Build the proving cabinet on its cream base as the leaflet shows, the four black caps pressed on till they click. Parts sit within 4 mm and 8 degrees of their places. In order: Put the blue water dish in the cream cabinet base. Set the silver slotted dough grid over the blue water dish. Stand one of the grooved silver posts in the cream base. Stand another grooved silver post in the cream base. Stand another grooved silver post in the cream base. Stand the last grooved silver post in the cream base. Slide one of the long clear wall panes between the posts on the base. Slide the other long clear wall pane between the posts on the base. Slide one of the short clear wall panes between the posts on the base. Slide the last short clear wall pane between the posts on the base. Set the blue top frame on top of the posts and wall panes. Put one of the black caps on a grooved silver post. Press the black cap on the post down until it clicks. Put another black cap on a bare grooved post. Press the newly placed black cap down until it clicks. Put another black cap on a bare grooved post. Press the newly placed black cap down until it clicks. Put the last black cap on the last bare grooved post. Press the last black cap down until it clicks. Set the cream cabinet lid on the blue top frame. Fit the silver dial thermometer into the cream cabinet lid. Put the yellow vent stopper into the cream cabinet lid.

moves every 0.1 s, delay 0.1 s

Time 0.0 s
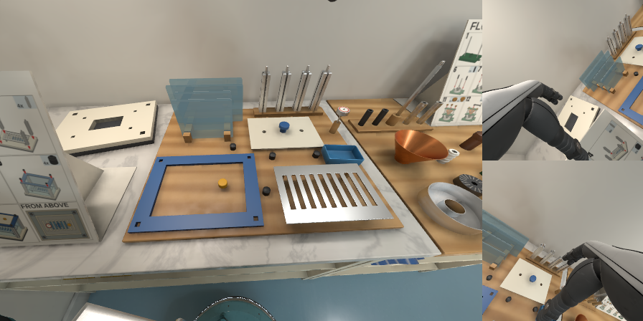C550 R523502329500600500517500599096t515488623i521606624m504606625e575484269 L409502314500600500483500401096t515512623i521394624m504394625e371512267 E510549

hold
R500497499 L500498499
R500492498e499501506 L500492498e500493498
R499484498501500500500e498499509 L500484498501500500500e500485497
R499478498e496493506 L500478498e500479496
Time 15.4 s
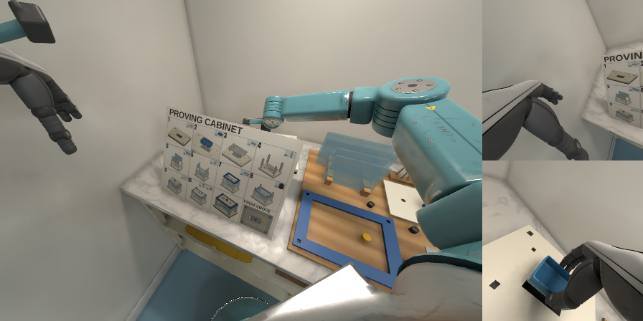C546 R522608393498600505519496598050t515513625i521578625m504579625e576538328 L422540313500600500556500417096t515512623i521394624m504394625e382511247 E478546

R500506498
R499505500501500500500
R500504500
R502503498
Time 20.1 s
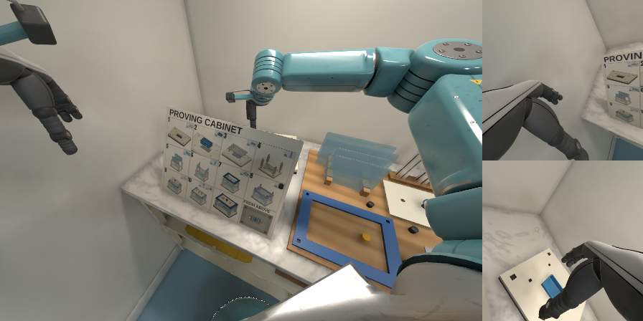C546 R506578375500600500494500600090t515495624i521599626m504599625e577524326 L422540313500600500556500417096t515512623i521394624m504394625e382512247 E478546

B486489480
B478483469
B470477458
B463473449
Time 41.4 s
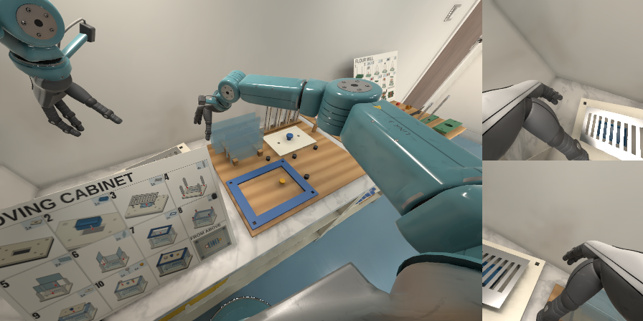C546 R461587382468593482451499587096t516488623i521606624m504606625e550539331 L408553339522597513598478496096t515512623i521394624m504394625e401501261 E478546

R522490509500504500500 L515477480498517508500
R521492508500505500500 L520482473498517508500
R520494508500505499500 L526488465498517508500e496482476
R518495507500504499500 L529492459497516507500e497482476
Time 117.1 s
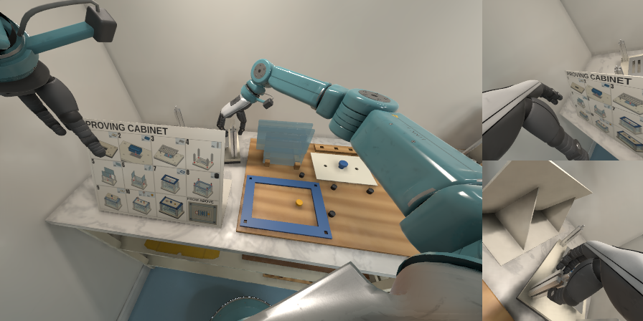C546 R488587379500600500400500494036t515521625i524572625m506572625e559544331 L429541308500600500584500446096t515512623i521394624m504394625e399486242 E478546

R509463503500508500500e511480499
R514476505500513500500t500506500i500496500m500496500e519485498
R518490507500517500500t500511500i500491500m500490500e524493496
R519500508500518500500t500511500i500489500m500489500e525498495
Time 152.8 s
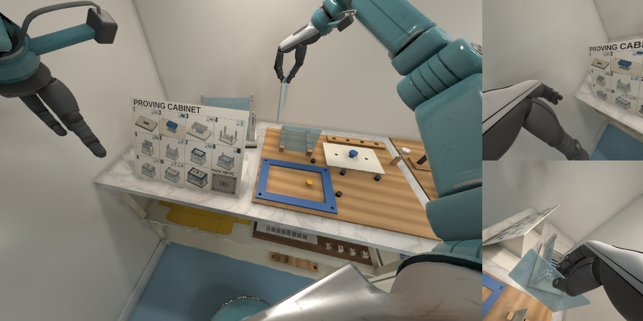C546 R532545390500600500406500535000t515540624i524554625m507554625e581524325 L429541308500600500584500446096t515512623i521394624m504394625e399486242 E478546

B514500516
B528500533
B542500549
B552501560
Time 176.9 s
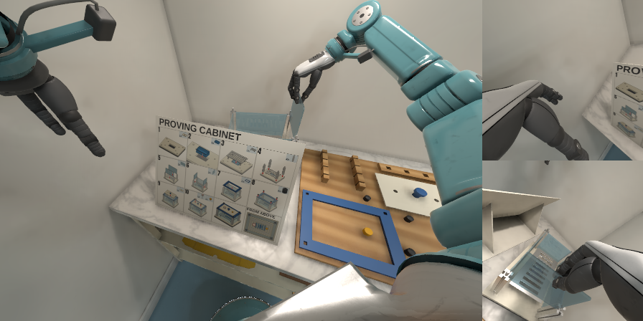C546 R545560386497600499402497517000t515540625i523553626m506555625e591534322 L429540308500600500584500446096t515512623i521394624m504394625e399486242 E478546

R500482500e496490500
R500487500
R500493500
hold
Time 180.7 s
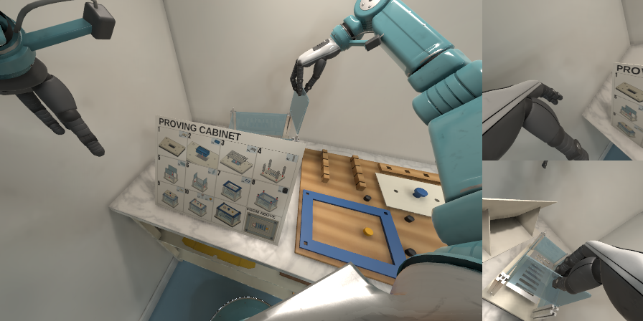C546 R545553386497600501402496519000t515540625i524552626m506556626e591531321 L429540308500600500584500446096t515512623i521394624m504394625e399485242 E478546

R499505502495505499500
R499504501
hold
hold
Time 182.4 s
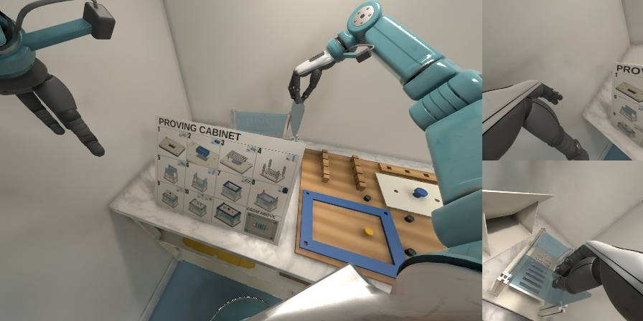C546 R545560386496600496403497525000t515540625i524552626m506556626e591534321 L429540308500600500584500446096t515512623i521394624m504394625e399485242 E478546

R500483500
R499481500
R500486500
R500493500
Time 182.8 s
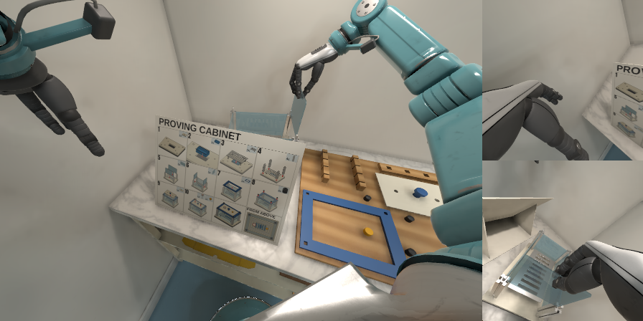C546 R545555386496600496403497525000t515540625i524552626m506556626e590531322 L429540308500600500584500446096t515512623i521394624m504394625e399485242 E478546

hold
hold
R499501499503501501500e509499495
R499503498506501503500
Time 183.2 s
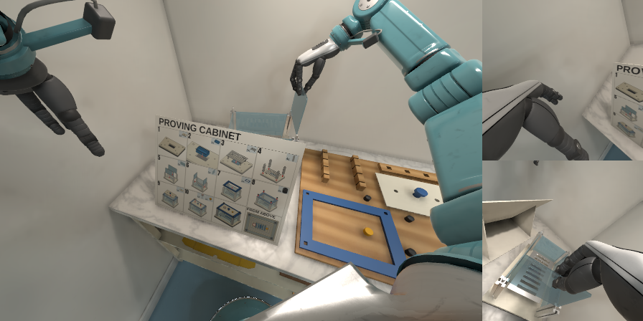C546 R545553386496600496403497525000t515540625i524552626m506556626e589530322 L429540308500600500584500446096t515512623i521394624m504394625e399485242 E478546

R500504498505501502500
R501504500502500501500
hold
hold
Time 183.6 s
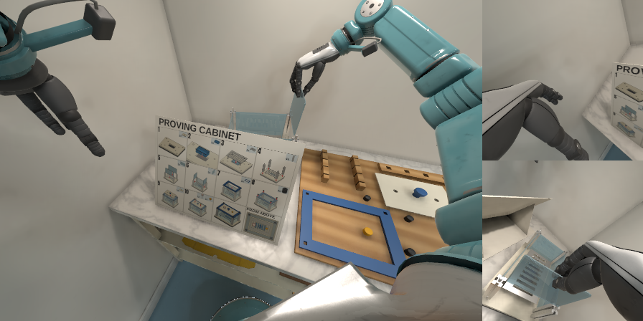C546 R545555386494600502403494525000t515540625i524552626m506556626e594532319 L429540308500600500584500446096t515512623i521394624m504394625e399485242 E478546

hold
hold
hold
R500501500497500498500
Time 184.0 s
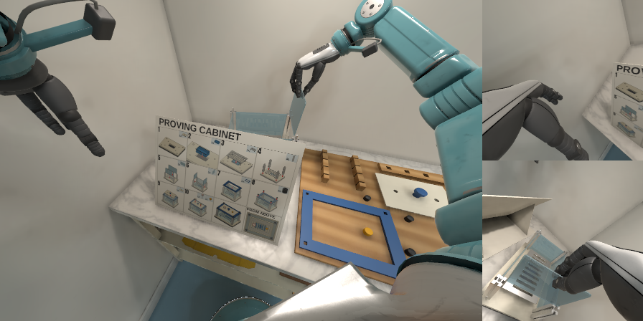C546 R545555386494600502403493525000t515540625i524552626m506556626e594532319 L429540308500600500584500446096t515512623i521394624m504394625e399485242 E478546

R500502500495500497500
R500502500
R500503500499500499500
R500505500
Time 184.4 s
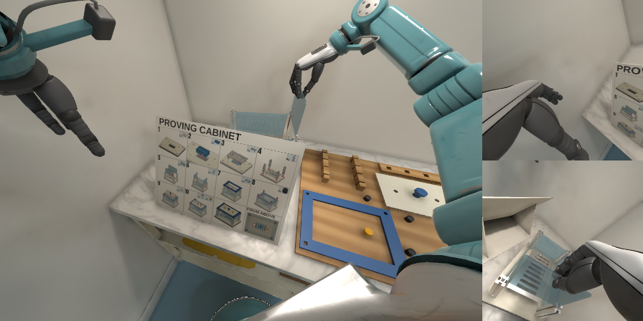C546 R545555386496600498403497525000t515540625i524552626m506556626e592531321 L429540308500600500584500446096t515512623i521394624m504394625e399485242 E478546

R500507500
R500509500
R500509500
R500506500
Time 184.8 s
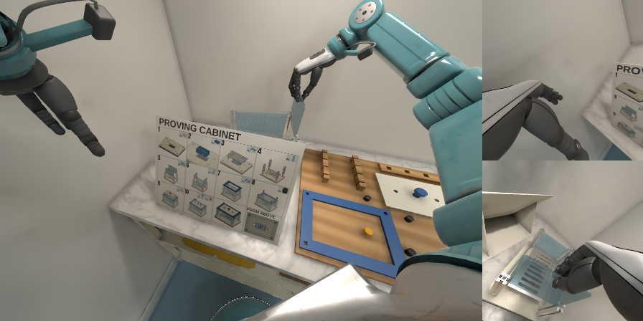C546 R545559386497600498403497525000t515540625i524552626m506556626e592533321 L429540308500600500584500446096t515512623i521394624m504394625e399485242 E478546

hold
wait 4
R501499500
hold
hold
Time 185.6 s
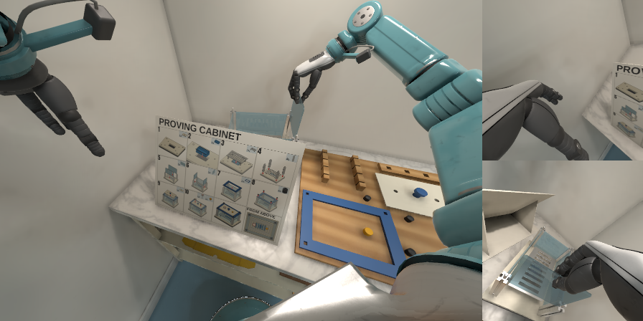C546 R545560386497600498403497525000t515540625i524552626m506556626e592533320 L429540308500600500584500446096t515512623i521394624m504394625e399485242 E478546

hold
R500510500
R500521499
R500531499
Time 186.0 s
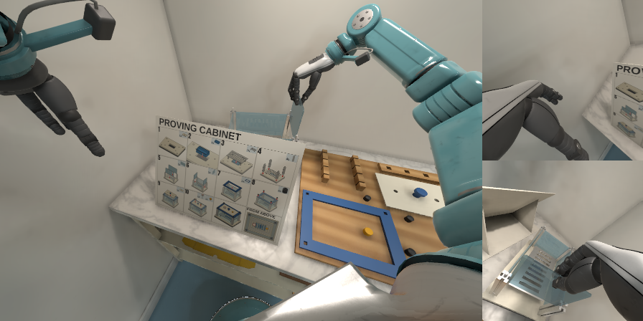C546 R545563386497600498403497525000t515540625i524552626m506556626e593534320 L429540308500600500584500446096t515512623i521394624m504394625e399485242 E478546

R500536500
R500537500
R500534500
R500527500500499500500
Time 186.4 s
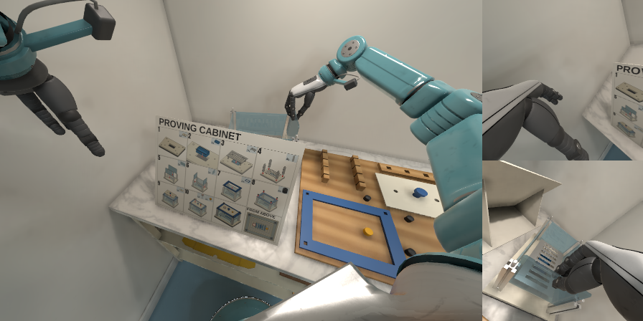C546 R545577386497600498403497525000t515540625i524552626m506556626e595540319 L429540308500600500584500446096t515512623i521394624m504394625e399485242 E478546

R500520500
R499514500
R499511500
R500509500e501499499
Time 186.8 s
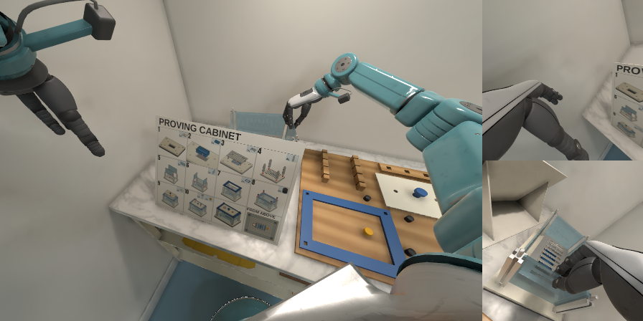C546 R545586386497600497403498525000t515540625i524552626m506556626e596544318 L429540308500600500584500446096t515512623i521394624m504394625e399485242 E478546

R500507500
R500504500
R500502499
Rt505516494i496487494m500493497
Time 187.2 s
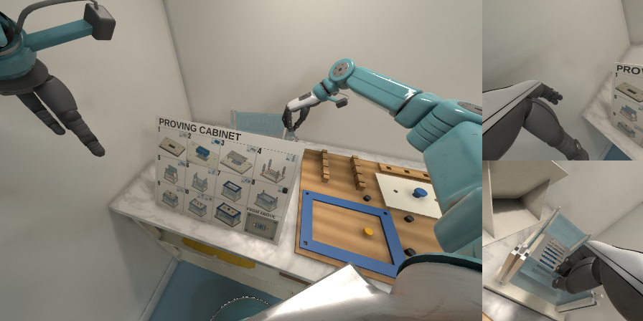C546 R545588386497600497403498524000t515540625i524552626m506556626e596544318 L429540308500600500584500446096t515512623i521394624m504394625e399485242 E478546

hold
Rt504513496i497491496m500495498 L500501501
R500500500t501505499i500497499m500499499 L498505508500502500500
Rt500499500i501501500m499501500 L495510516500504500500
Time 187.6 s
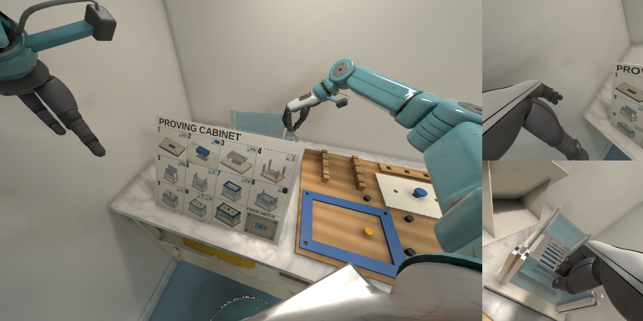C546 R545588386497600497403498524000t515539625i523552626m507555626e596544318 L429541308500600500584500445096t515512623i521394624m504394625e399486242 E478546

Ri501501500m499502500 L493514523500505500500
R500498500t500499500i500502500m500502500 L493515524500505500500
R500487500t500498500i500502500m500503500 L496510517500504500500
R498475499500501500500t500495500i500506500m500505500 L498504508
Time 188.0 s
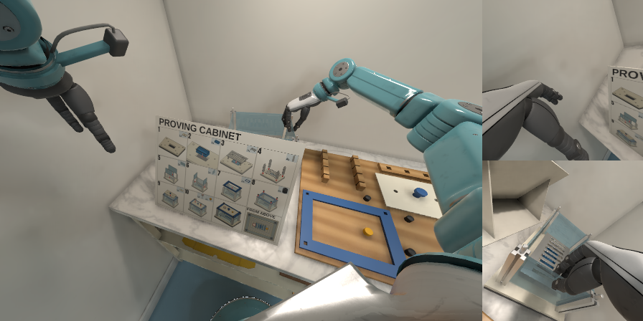C546 R545588386497600497403498524003t515537625i524554626m506558626e596544318 L427546317500600499580500440096t515512623i521394624m504394625e398490247 E478546

R489468494500503500500t500493499i499509499m500507499 L499501503501501500500
R477468488500506500500t500495499i499507499m500503499 L499502502
R464477482500510500500 L499502502
R455489477500513500500 L500502502500501500500
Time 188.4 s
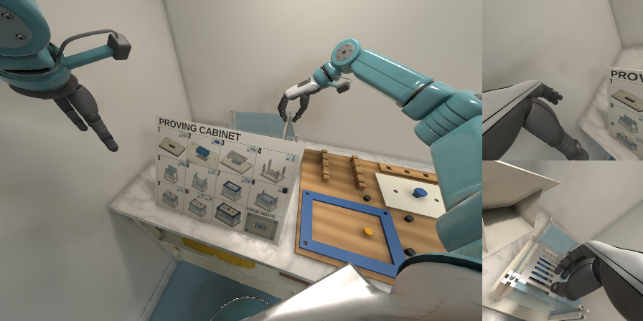C546 R538575382497600498405498531016t515531624i524562625m506563625e597540318 L426547319500600500579500439096t515512623i521394624m504394625e398491248 E478546

R452495475499514500500 L500501503
R452496475499514501500e496493503 L499501503
R457496478500512501500 L499502503
R463497480500510501500 L499502503500501500500
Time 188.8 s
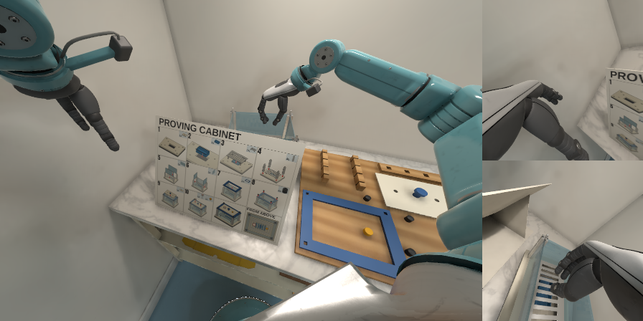C546 R519572372497600498413498549017t515531624i523563625m506563625e597538318 L426548320500600500578500438096t515512623i521394624m504394625e398491249 E478546

R471498485500508500500 L499501503
R478498489500506500500 L499501502
R488499494500504501500 L500501501
hold
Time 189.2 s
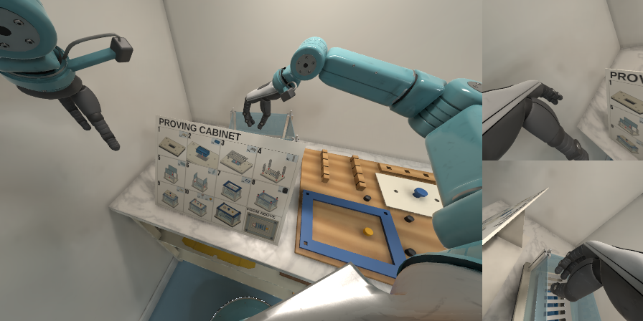C546 R507571366497600499419498558017t515531624i523563625m506563625e593536321 L426548321500600500578500437096t515512623i521394624m504394625e398492250 E478546

hold
R501500500
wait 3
L499500500
hold
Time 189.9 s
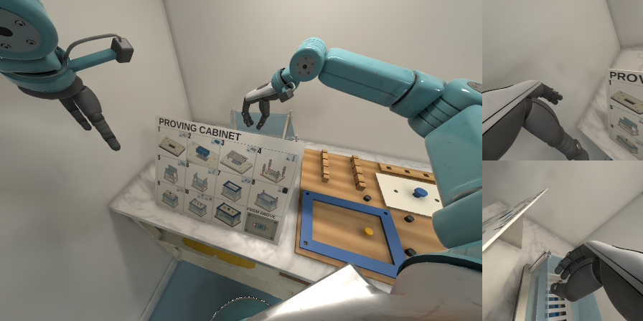C546 R507571366496600499419497559017t515531624i523563625m506563625e593536321 L426548321500600500578500437096t515512623i521394624m504394625e398492250 E478546

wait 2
Rt500499500i500502501m500499500
Rt500490502i500512503m500493496
Rt500475502i498528502m499482477
Rt500464500i494534499m500483461
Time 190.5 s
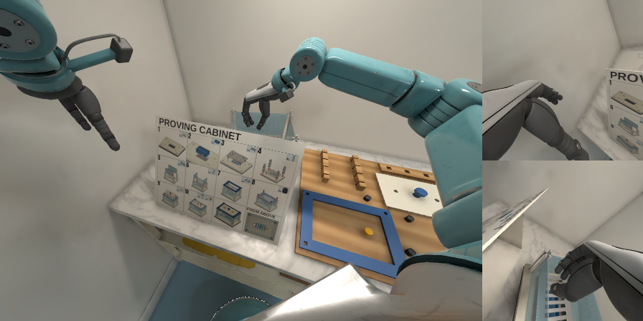C546 R507571366496600499419497559020t515528625i524567627m506561624e593536321 L426548321500600500578500437096t515512623i521394624m504394625e398492250 E478546

Rt501468497i495529496m500489461
Rt501480496i494516496m501499474
Rm501500488
hold
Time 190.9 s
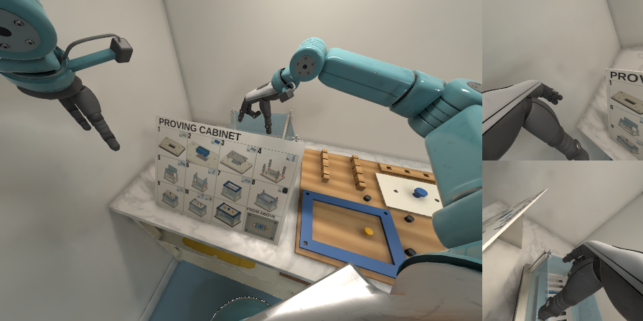C546 R507571366496600499419497559067t515491624i518604625m506543579e593536321 L426548321500600500578500437096t515512623i521394624m504394625e398492250 E478546

Rm500500498
hold
Li499500500m500510500
Li497500500m500534493
Li495500500m501555471
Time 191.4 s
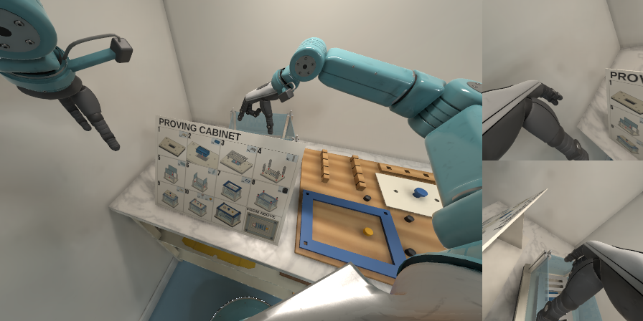C546 R507571366496600499419497559071t516488623i515605624m506543574e593536321 L426548321500600500578500437096t515512623i521394624m504401625e398492250 E478546

Li495500500m502548457
Lm502526462
hold
Lm500503492
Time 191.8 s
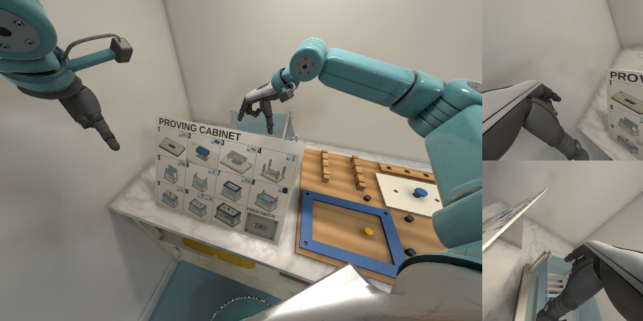C546 R507571366496600499419497559071t516488623i515605624m506543574e593536321 L426548321500600500578500437072t515512623i515395624m506456581e398492250 E478546

Lm500500495
hold
B498499494
B494499485
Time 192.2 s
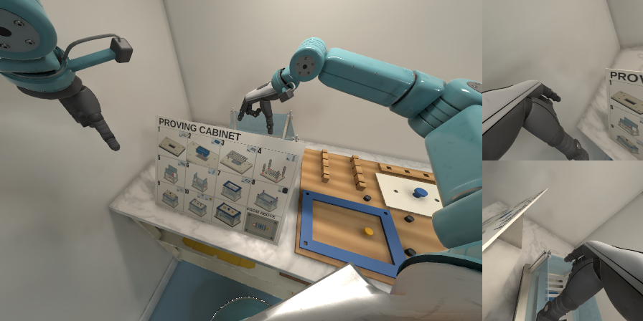C546 R507571366496600499419497559071t516488623i515605624m506543574e592536321 L426548321500600500578500437072t515512623i515395624m506456575e398492249 E478546

B489498474
B484497464
B480497454
B477497446
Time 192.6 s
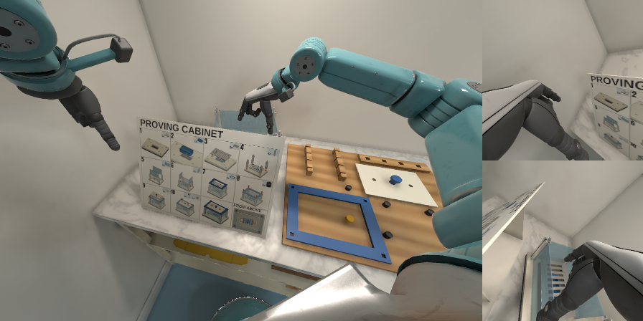C546 R507571366496600499419497559071t516488623i515605624m506543574e590536323 L426548321500600500578500437072t515512623i515395624m506456575e397492248 E478546

B475496439
B472496433
B470496427
B468496424
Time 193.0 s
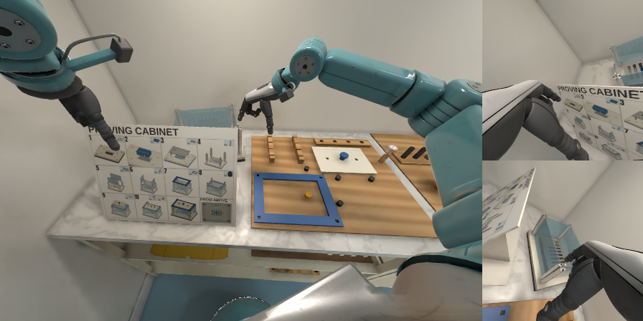C546 R507572366496600499419497559071t516488623i515605624m506543574e589536324 L426548321500600500578500437072t515512623i515395624m506456575e396492248 E478546

B467495423
B467495423
B468496424
B470496426
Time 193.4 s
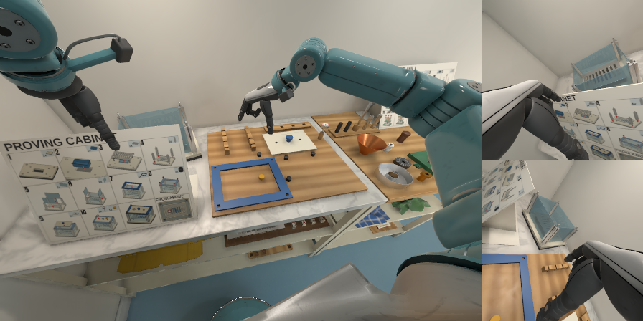C546 R507571366496600499419497559071t516488623i515605624m506543574e588536324 L425548321500600500578500437072t515512623i515395624m506456575e396492248 E478546

B471496430
B473496436
B476497444
B480497452
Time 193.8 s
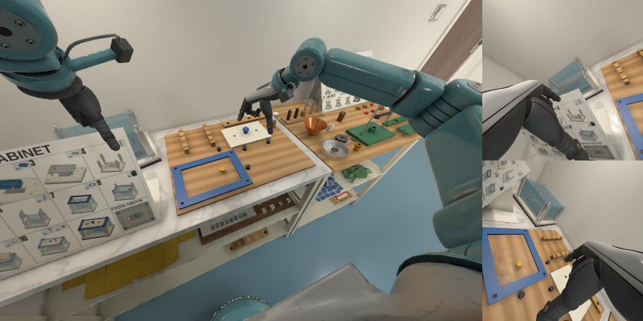C546 R507571366495600499419497559071t516488623i515605624m506543574e589536324 L425548321499600500578500437072t515512623i515395624m506456575e396492248 E478546

B484497461
B488498470
B492499480
hold
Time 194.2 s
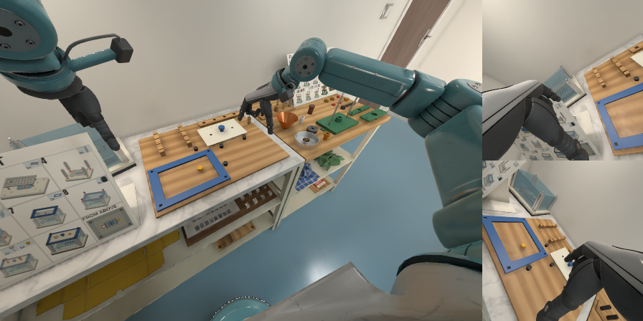C546 R507571366495600499419497559071t516488623i515605624m506543574e591536322 L425548321499600500578500437072t515512623i515395624m506456575e397492249 E478546

hold
L499501501
hold
hold
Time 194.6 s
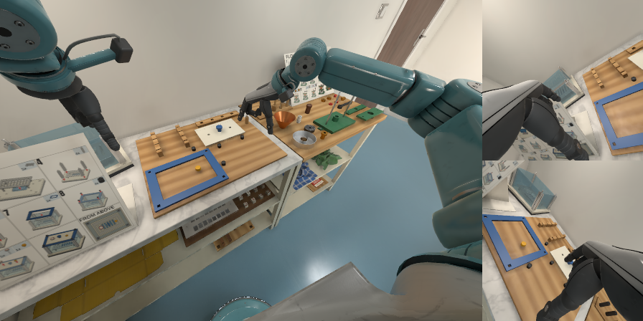C546 R507571366496600499419497559071t516488623i515605624m506543574e593536320 L426548321500600500578500437072t515512623i515395624m506456575e398492249 E478546

hold
hold
hold
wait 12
R493507496500502500500t500509502i500497501 L499509506500501500500t500497501i500509502
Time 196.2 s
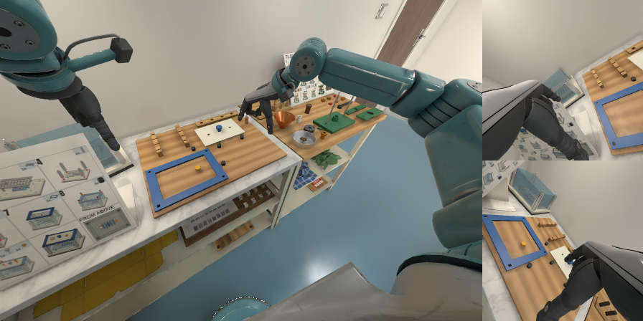C546 R507571366496600499419497559071t516488623i515605624m506543574e593536321 L425548321500600500578500437072t515512623i515395624m506456575e398492250 E478546

R486515492500504500500t500514502i500492502 L497519513500503500500t500491502i500514502
R478523489500506499500t500515499i500489501 L495530521500505500500t500489501i500516497
R472528486500508499500t500512494i500488499 L493538526500506500500t500488500i500512492
R468533483500510499500t500510488i500489494 L493544529500507500500t500491497i500510485e500523520
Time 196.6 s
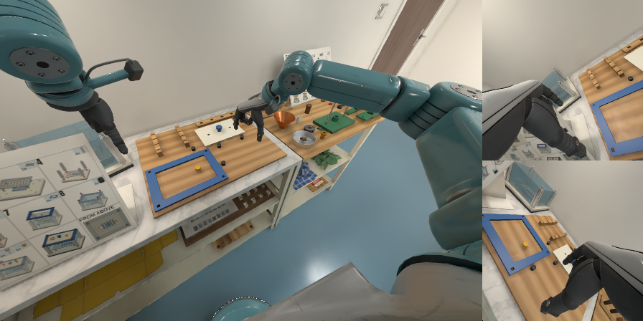C546 R500578362497600499423498564051t516503624i516595626m506543574e590538322 L424558328500600499574500433053t516502625i515412624m506456575e397496253 E478546

R467535482500510499500t500511484i499488486 L492546531501508500500t500491492i501510486e501525520
R468533483500509499500t500508489i500488484 L493546532501508500500t500488485i500503493e502528521
R471530484500509499500t500506493i501492489 L492547533501507499500t500490485i500503496e503531521
R473528485500508499500i501497495 L492548533501507499500t500492494i500501499e506533522
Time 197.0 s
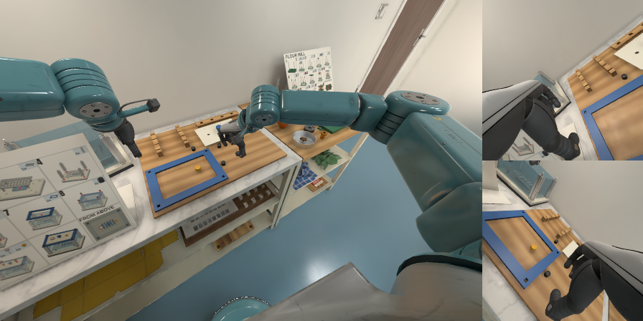C546 R487593355498600499433499574030t516516608i516578610m506543574e579543327 L421577341500600499567499425034t516488614i516422609m506456575e398507262 E478546

R474528486500508499500 L492548532501508500500t500493502i502510496m500500498e508534520
R476525487501508500500i500499500 L492546532501508500500t500498498i500502500m500500499
R478524488501507500500 L493545531501508500500t500496497i501504499m500500499
R481521490500505499500 L494540526501506500500t501490493i501508497m500500497
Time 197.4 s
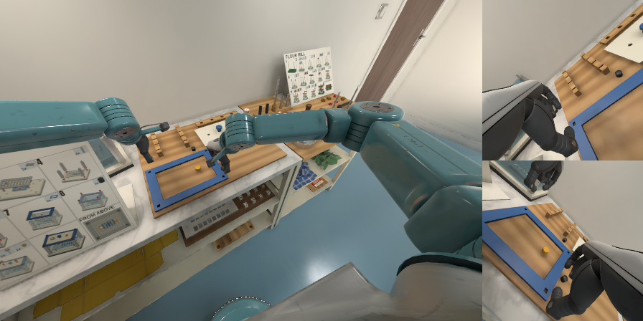C546 R476604349499600500442500582027t516518606i516576608m506543574e566550330 L418597354500600499558499419024t516481609i517427607m506456573e401522271 E478546

R485518491500504499500 L496535520501505500500t500502498i499497500m500500501e508536510
R490515494500503500500 L497528513t500504500i499494502e505530505
R495514497 L498522506t500506501e503522503
R498508499 L499511503e501511500
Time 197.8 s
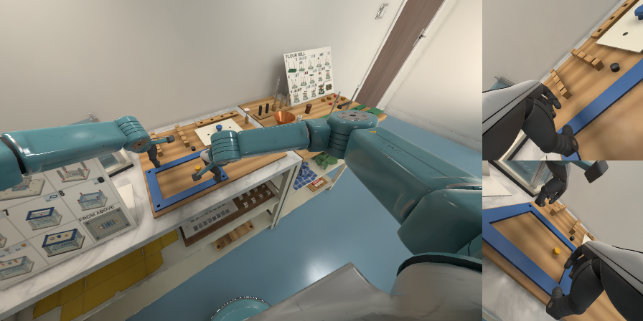C546 R471611346500600500447500585026t516518606i516575608m506543574e557555330 L416611362500600499553499415025t516480607i516425607m506456574e405536276 E478546

L500504501
L500500500501500500500
hold
hold
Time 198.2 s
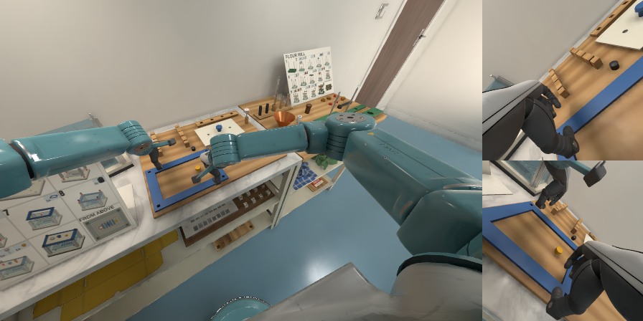C546 R470613345500600500447500585026t516518606i516575608m506543574e557556329 L416613362500600500553500415026t516481607i516424608m506456574e405539276 E478546

hold
hold
R500505500501501500500 L500505501
R500511500 L500510501500501500500
R500516500e498505499 L500515501
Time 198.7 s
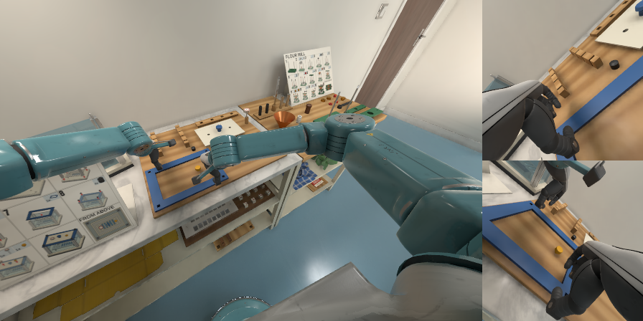C546 R470614346500600501448500585026t516518606i516575608m506543574e557556329 L416614362500600500553500415026t516481607i516424608m506456574e405540276 E478546

R500516500 L500516500
R500514500 L501515500
R500513500 L500513500
R500510500 L500509500
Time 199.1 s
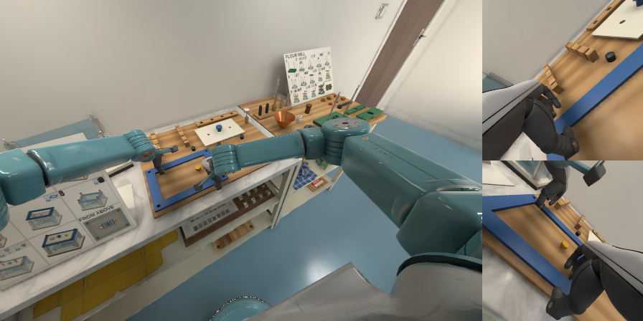C546 R470621346500600501448500585026t516518606i516575608m506543574e556559329 L416621362500600500552500415026t516481607i516424608m506456574e407544277 E478546

R499506500 L500507500
R499503500 L500503500
R500501500
hold
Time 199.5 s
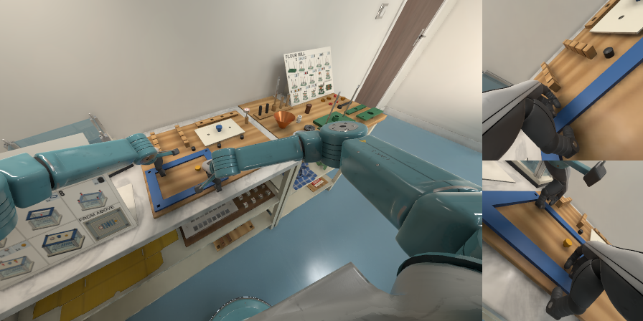C546 R470623345500600500448500585026t516518606i516575608m506543574e556561328 L416623362500600500552500415026t516481607i516424608m506456574e407546277 E478546

L500500500
hold
R500502500 L500502500
R500504500t500502500i500497500 L500503500500500501500t500497500i500503500
Rt501505500i501495500 Lt501495500i501505500
Ri501495500 Li501505500
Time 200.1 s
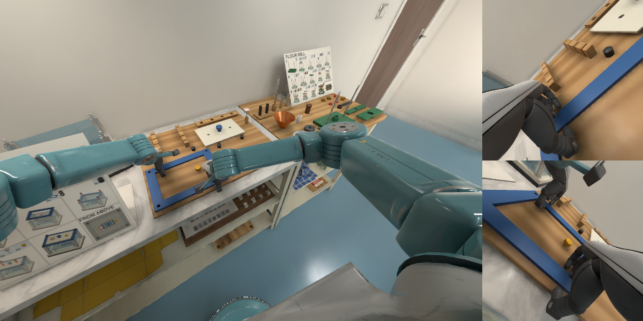C546 R470624346500600501448499585026t516518606i516575608m506543574e556561328 L416624362500600500552500415026t516481607i516425608m506456574e407546277 E478546

Ri501495500 Lt500497500i501505500
Rt500502500i500495500 Li501505500
Ri500495500 Li500505500
Rt500503500i499500500 Lt500497500i500505500
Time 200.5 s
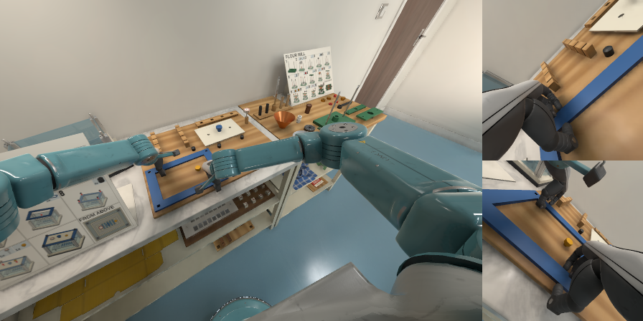C546 R470624346500600501448499585018t517523606i517568607m506543574e556561328 L416624362499600500552500415017t517476607i517432608m506456574e408546277 E478546

Rt501504500i500501500 L500501500t500501500i500501500
Rt500499500i500499500 Lt500498499i500503499m500500499
R500501501t500502499i501495499m500500499 Lt500494497i501506497m500500497
Rt500505498i501492497m500500497 Lt501492497i502508496
